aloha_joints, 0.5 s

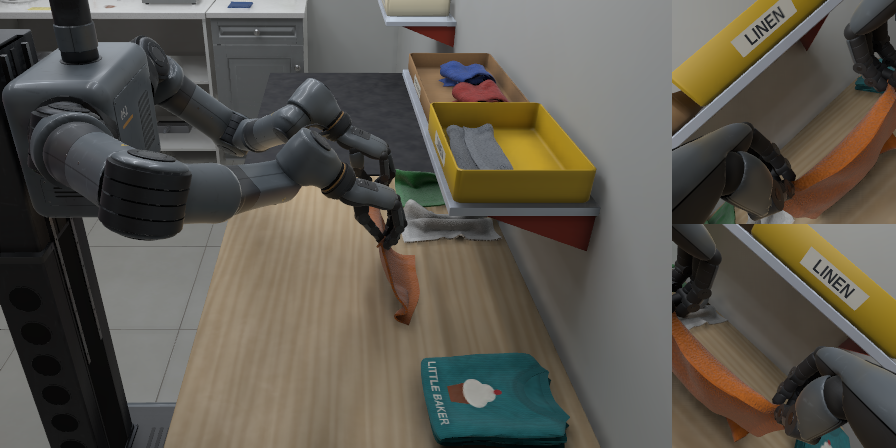R joints 80 74 -93 129 33 -57 89, 574 -120 195, 16 1 -99, 98 13 16, 0, tips 16 45 121, 24 58 125, 6 57 124, -13 51 121. L joints 32 31 -38 120 15 -87 47, 574 69 193, 15 -2 -99, -98 15 -15, 0, tips 17 -44 121, 24 -58 125, 6 -56 124, -13 -51 121. Torso joints 681. Base. Camera 477 -1061 782, 1 86 -51, 100 -1 0
[0.553, 0.548, -0.660, 2.099, 0.254, -1.522, 0.826, 0.00, 0.017, -0.044, 0.121, 0.024, -0.058, 0.125, 0.006, -0.056, 0.124, -0.013, -0.051, 0.121, 1.388, 1.296, -1.619, 2.245, 0.572, -0.990, 1.546, 0.00, 0.016, 0.045, 0.121, 0.024, 0.058, 0.125, 0.006, 0.057, 0.124, -0.013, 0.051, 0.121, 0.681, 0.000, 0.000, 0.000]

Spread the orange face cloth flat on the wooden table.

[0.589, 0.542, -0.637, 2.111, 0.275, -1.564, 0.817, 0.00, 0.022, -0.072, 0.105, 0.023, -0.035, 0.115, 0.006, -0.046, 0.119, -0.013, -0.051, 0.121, 1.417, 1.321, -1.588, 2.265, 0.628, -0.998, 1.519, 0.00, 0.022, 0.074, 0.105, 0.022, 0.037, 0.115, 0.006, 0.045, 0.119, -0.013, 0.052, 0.121, 0.681, 0.000, 0.000, 0.000]
